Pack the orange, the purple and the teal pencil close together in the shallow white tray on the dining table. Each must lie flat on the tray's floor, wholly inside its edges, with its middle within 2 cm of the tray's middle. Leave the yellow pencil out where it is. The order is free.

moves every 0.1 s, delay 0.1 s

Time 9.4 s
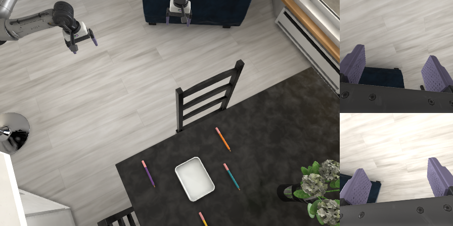C569 R399707406511599495407508463094e314675403 L508716451492599490400492503094e540678532

hold
R500497500 L500497500
R500490500e500491500 L500490500e500491500
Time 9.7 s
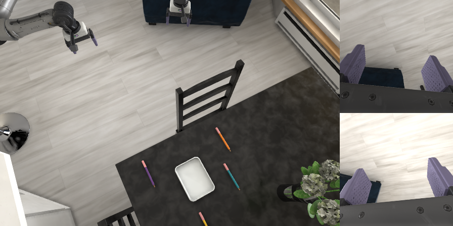C569 R399707406511599495407508463094e314675403 L508716451492599490400492503094e540678532

R500481500e500482500 L500482500e500482500
R500475499e500476500 L500475500e500476500
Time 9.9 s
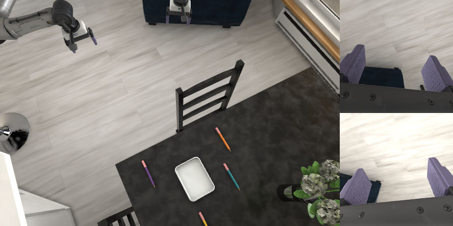C569 R399704407511599495407508463094e314674402 L508713451492599490400492503094e540677532

R500474499e500476499 L500474500e500476500
R500476500e500477500 L500475500e500477500
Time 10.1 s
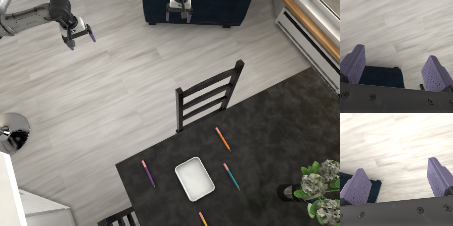C569 R399699406511599495407508463094e314669402 L508708451492599490400492503094e540672532

R500480500e500478500 L500481500e500478500
R500488501e500484501 L500488500e500484501
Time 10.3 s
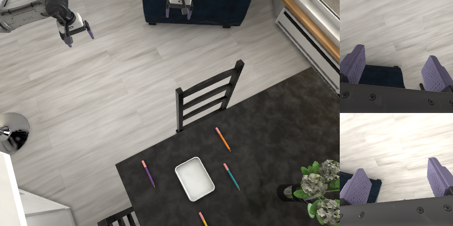C569 R399694406511599495407508463094e314664402 L508702451492599490400492503094e540667532

R500496500
hold
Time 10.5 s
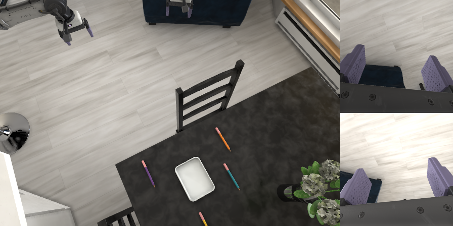C569 R399692406511599495407508463094e314660402 L508700451492599490400492503094e540663532

hold
hold
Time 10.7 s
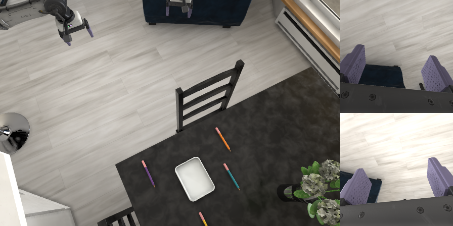C569 R399692406511599495407508463094e314660403 L508701451492599490400492503094e540663532

hold
B502500501
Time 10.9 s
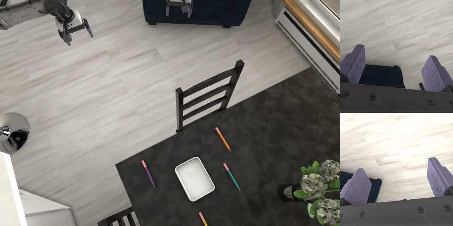C569 R399692406511599495407508463094e314660403 L508701451492599490400492503094e540663532

L500500500 B507500505
B515500511
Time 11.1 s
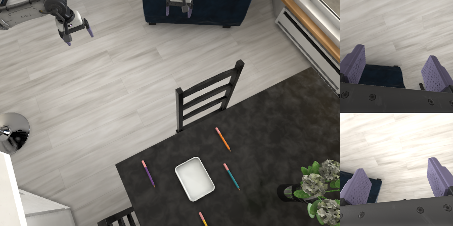C569 R399692406511599495407508463094e314660402 L508701451492599490400492503094e540663532

B525500518
B534500524
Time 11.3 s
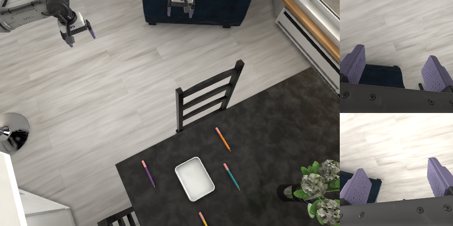C569 R403692403511599495408508461094e317660399 L511701450492599490400492501094e541663531

B541499529
B548498534
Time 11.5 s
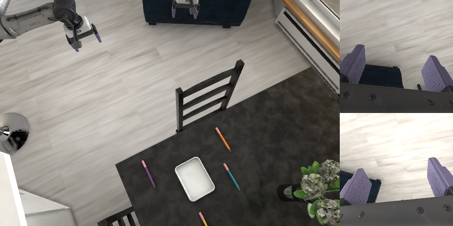C569 R411692397511599496410508458094e324660391 L517701448493599490400492498094e544663530

B555496539
B561494543
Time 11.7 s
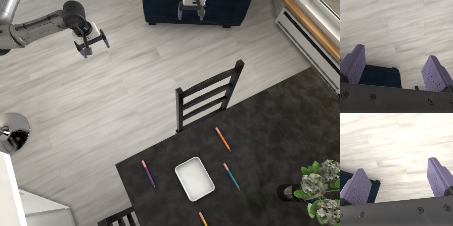C569 R421692389511599496412508453094e334660379 L525701445493599489401492493094e547663529

B565492546
B569490548
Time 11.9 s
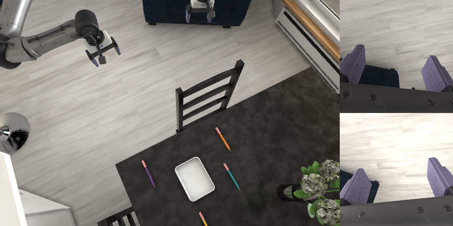C569 R435692379511599497415508448094e348660364 L535701441494599489401492486094e551663527

B571487550
B572484551
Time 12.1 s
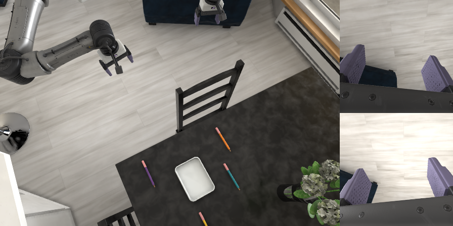C569 R450692368511599498419508442094e364660348 L545701437495599488402492479094e556663524

B572481552
B571479551
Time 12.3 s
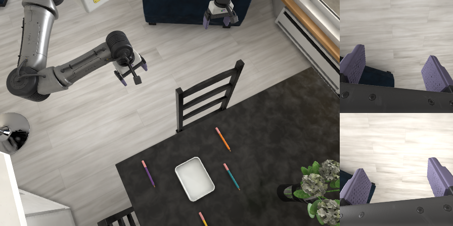C569 R465692357512599498423508436094e381660331 L555701433495599488404492472094e559663521

B568477550
B565475548
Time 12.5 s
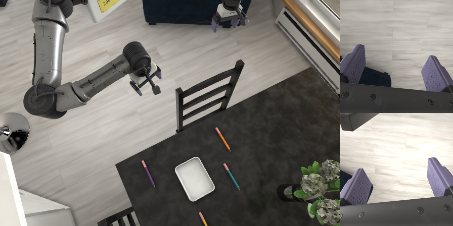C569 R480692347512599499428508431094e398660315 L564701429496599488407492465094e562663517

B560474545
B554475542
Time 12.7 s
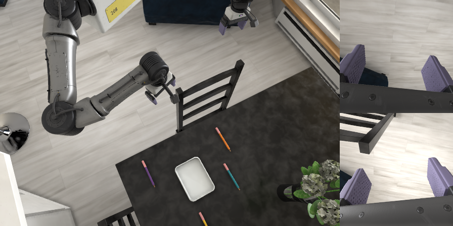C569 R494692338512599500433508426094e415660301 L572701426497599487409492459094e565663514

B547476538
B541478533
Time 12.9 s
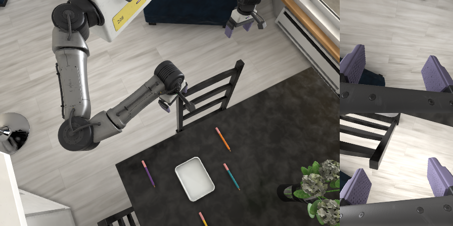C569 R505692331512599501438508422094e430660288 L578701423498599487412492454094e566663510

B534480528
B527484523
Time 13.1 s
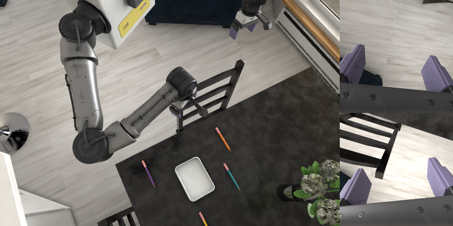C569 R514692326512599501441508419094e441660279 L583701421498599487414492450094e567663508

B520488517
B512492510
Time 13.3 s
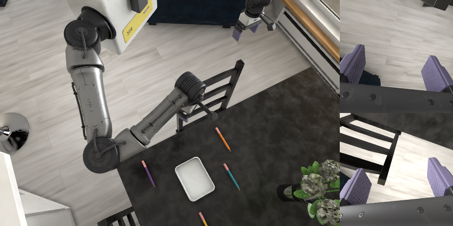C569 R520692322512599502444508418094e450660273 L586701420499599487415492447094e567663506

hold
hold
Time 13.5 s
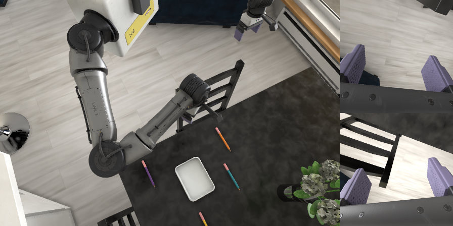C569 R522692321512599502445508417094e454660270 L587700420499599487416492446094e567663505

hold
hold
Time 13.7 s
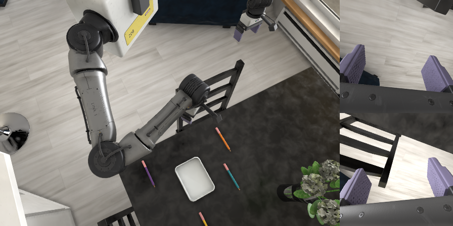C569 R522692321512599502445508417094e454660270 L586701420499599487416492446094e567663505

hold
hold
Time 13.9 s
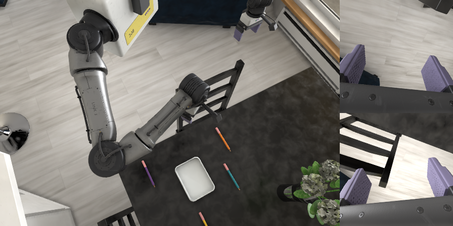C569 R522692322512599502445508417094e454660270 L587701420499599487416492446094e567663505

hold
hold
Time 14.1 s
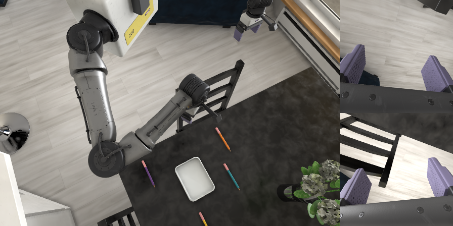C569 R522692321512599502445508417094e454660270 L586701420499599487416492446094e567663505

hold
R500501499
R501503499500501499500
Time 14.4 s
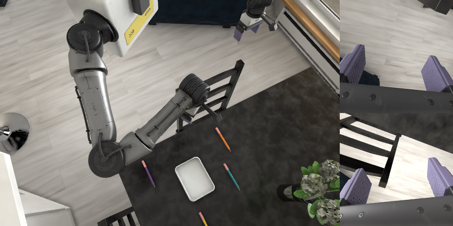C569 R522692321512599502445508417094e454660270 L587701420499599487416492446094e567663505

R501506498500502498500e497507501
R501509497500503498500e494510500
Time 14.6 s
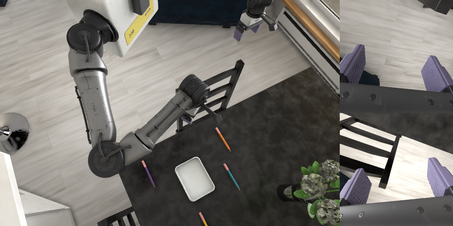C569 R522693321513599502444508418094e454660270 L587701420499599487416492446094e567663505

R501512496501504497500e492514501
R501514494501505497500e490516501
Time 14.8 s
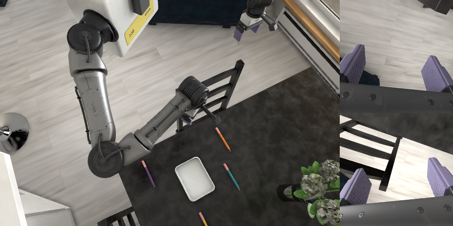C569 R522695320514599502442509419094e453662270 L587701420499599487416492446094e567663505

R500516493500506496500e489516502
R500518491499506496500e487518502
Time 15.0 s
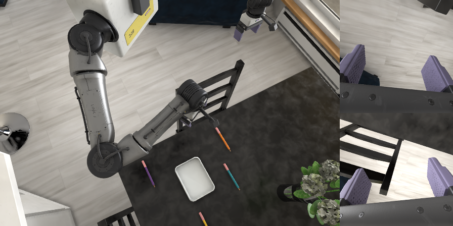C569 R523698319516599502440512421094e451665270 L587701420499599487416492446094e567663505

R499520490499507495500e484520503
R498522489499508495500e482522504
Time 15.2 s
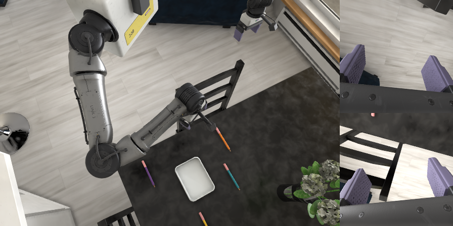C569 R523702317520598500437513424094e448669271 L587701420499599487416492446094e567663505

R497523488499509494500e480522505
R495525485498509494500e477522505
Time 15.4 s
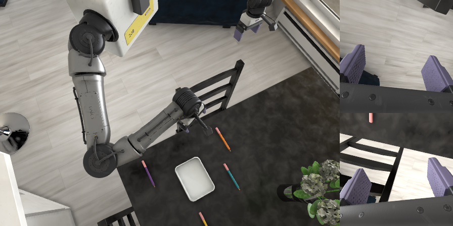C569 R522706315523597498433515428094e445673272 L587701420499599487416492446094e567663505

R493526483498510494500e474522506
R490526482497511495500e473521507
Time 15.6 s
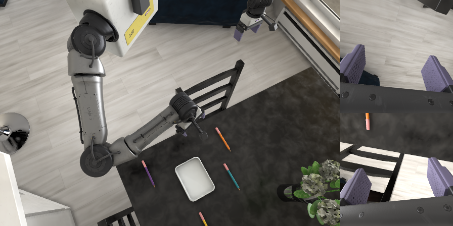C569 R521712312527596496429517432094e440678273 L587701420499599487416492446094e567663505

R488526481496511495500e472519508
R485526480494510495500e470518508
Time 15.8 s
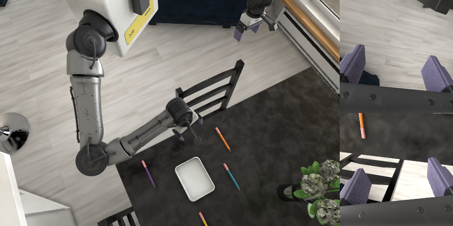C569 R519717308530595492424518438094e434682274 L587701420499599487416492446094e567663505

R482526478494510495500e468516509
R480525478493510495500e467514510
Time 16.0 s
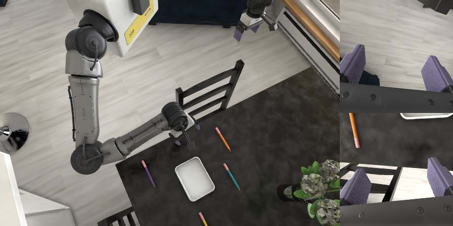C569 R516722304533593485420519442094e428686276 L587701420499599487416492446094e567663505

R478524476492510495500e466511510
R475522477491509496500e466508510
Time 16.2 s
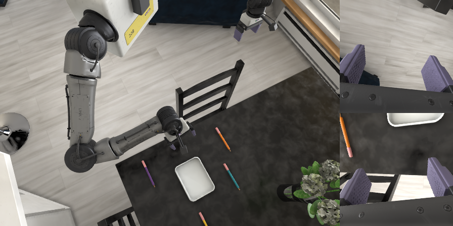C569 R511727299534591478417519447094e422689278 L587701420499599487416492446094e567663505

R473520477490509497500e467506510
R471518477490508497500e467503510
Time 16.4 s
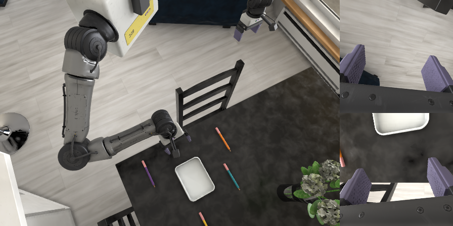C569 R506732294535589471414518452094e415691280 L587701420499599487416492446094e567663505

R471516478490507497500e468502511
R470513479489506498500e469499510
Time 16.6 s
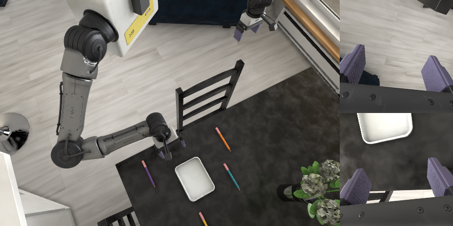C569 R500736289535586463412517455094e408691282 L587701420499599487416492446094e567663505

R471510480489504499500e471496509
R472509482489503499500e473495508
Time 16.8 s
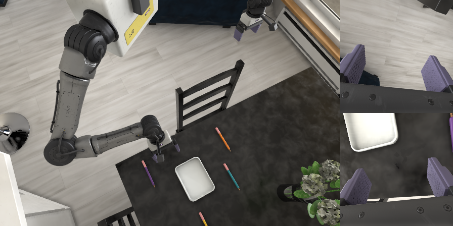C569 R494738285535582455411514458094e401691284 L586701420499599487416492446094e567663505

R473506483489502499500e475494508
R474504485489502499500e477493507
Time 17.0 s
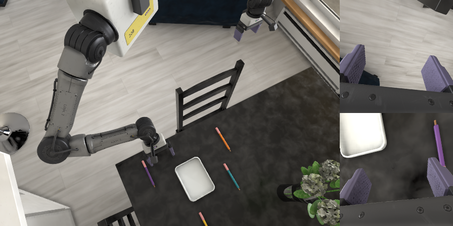C569 R488740281534578448410512458094e396690286 L587701420499599487416492446094e567663505

R476502487490501499500e479491506
R478501489491500500500e481492506
